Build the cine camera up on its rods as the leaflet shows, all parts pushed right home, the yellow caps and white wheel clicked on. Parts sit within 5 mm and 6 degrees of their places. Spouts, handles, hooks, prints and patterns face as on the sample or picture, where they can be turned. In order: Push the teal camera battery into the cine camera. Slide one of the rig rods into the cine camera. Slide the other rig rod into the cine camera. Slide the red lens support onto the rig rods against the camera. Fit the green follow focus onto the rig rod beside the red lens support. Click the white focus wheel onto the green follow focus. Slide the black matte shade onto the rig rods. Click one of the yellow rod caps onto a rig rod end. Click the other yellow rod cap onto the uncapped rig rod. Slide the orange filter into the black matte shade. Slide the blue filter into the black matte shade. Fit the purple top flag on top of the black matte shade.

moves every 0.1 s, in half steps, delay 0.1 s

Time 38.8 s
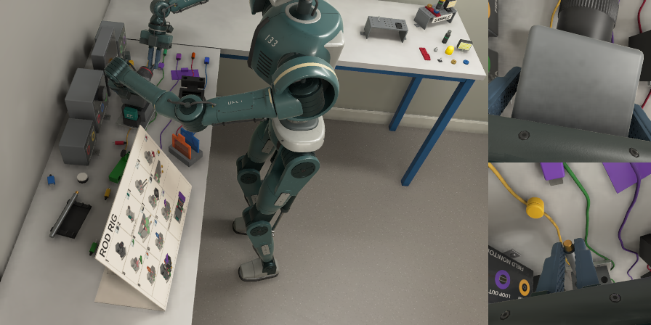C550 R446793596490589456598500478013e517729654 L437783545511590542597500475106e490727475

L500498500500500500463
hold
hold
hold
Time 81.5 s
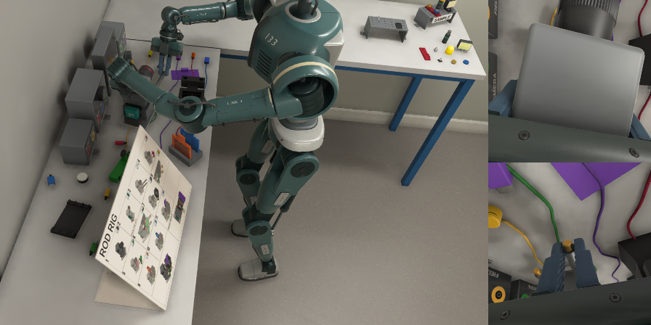C550 R457796591490588453598500479013e530751647 L438783546510590543597500476082e490728474

hold
R498500487
R500500493
R502500503
R504500514
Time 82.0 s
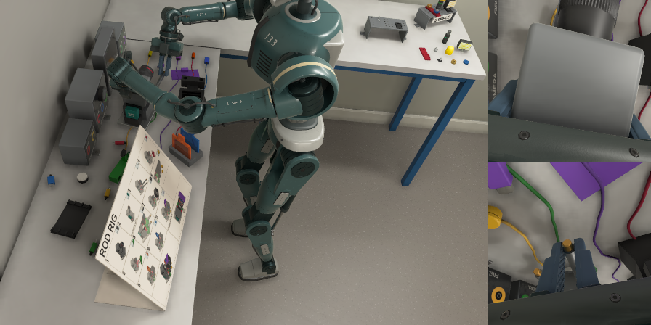C550 R457796591490588453598500478013e530751647 L438783546510590543597501476082e490728474

R503500519
R502502518
hold
R501500504
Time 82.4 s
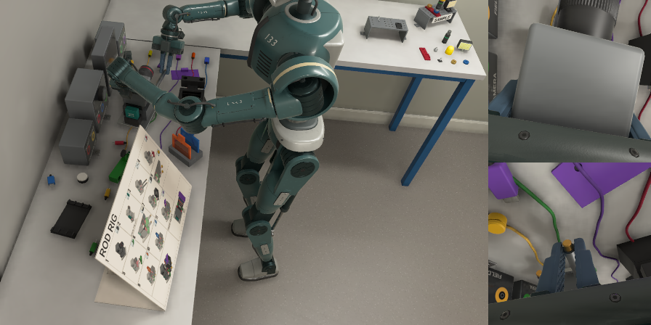C550 R457796593490587452598500479013e532750649 L438783546510590543597501476082e490728474

R499500503
hold
hold
hold
R495498503
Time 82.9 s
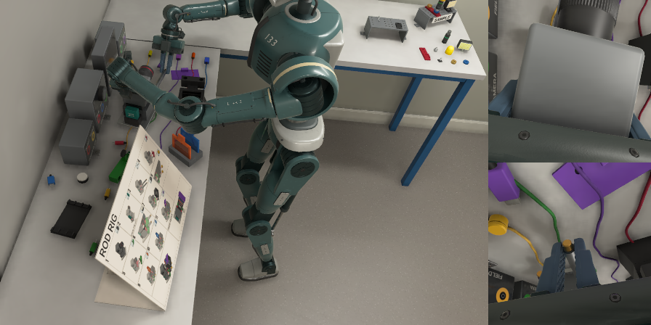C550 R458796594490587452598500479013e532749649 L438783546510590543597501476082e490728475

R492492506
R484484513
R478478517
R474476519
